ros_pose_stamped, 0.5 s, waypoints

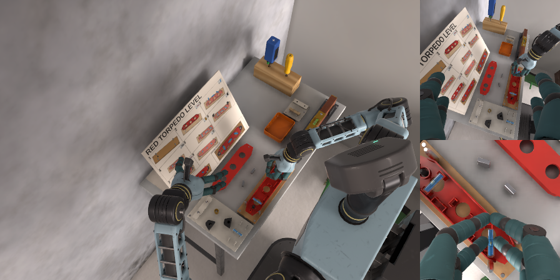R 324 -181 850, 24 24 -94, 71 -71 0, 0, tips 19 -6 130, 19 7 130, -19 12 131, -19 -10 131. L 435 82 1181, 17 -76 -63, -96 -28 9, 112, tips 19 66 131, 19 -66 131, -19 -66 131, -19 66 131. Base. Camera 115 412 2204, 31 -37 -88, -80 -60 -3
right_pose: {position: {x: 0.3237, y: -0.1812, z: 0.8495}, orientation: {x: -0.910, y: -0.376, z: -0.159, w: 0.068}}
right_gripper: {position: 0.0000}
right_thumb: {thumb_x: 0.0186, thumb_y: -0.0062, thumb_z: 0.1302}
right_index: {index_x: 0.0186, index_y: 0.0070, index_z: 0.1304}
right_middle: {middle_x: -0.0186, middle_y: 0.0117, middle_z: 0.1313}
right_ring: {ring_x: -0.0186, ring_y: -0.0099, ring_z: 0.1314}
left_pose: {position: {x: 0.4351, y: 0.0821, z: 1.1807}, orientation: {x: 0.734, y: -0.526, z: 0.319, w: 0.288}}
left_gripper: {position: 0.1117}
left_thumb: {thumb_x: 0.0186, thumb_y: 0.0661, thumb_z: 0.1310}
left_index: {index_x: 0.0186, index_y: -0.0662, index_z: 0.1310}
left_middle: {middle_x: -0.0186, middle_y: -0.0662, middle_z: 0.1310}
left_ring: {ring_x: -0.0186, ring_y: 0.0662, ring_z: 0.1310}
base: {forward: 0.0000, left: 0.0000, turn_left: 0.000}

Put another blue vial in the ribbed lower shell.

right_pose: {position: {x: 0.3232, y: -0.1768, z: 0.8396}, orientation: {x: -0.907, y: -0.380, z: -0.166, w: 0.070}}
right_thumb: {thumb_x: 0.0186, thumb_y: -0.0047, thumb_z: 0.1311}
right_index: {index_x: 0.0186, index_y: 0.0034, index_z: 0.1285}
right_middle: {middle_x: -0.0186, middle_y: 0.0050, middle_z: 0.1286}
right_ring: {ring_x: -0.0186, ring_y: -0.0041, ring_z: 0.1285}
left_pose: {position: {x: 0.4348, y: 0.0820, z: 1.1809}, orientation: {x: 0.734, y: -0.526, z: 0.319, w: 0.287}}
base: {forward: -0.0001, left: 0.0002, turn_left: 0.000}
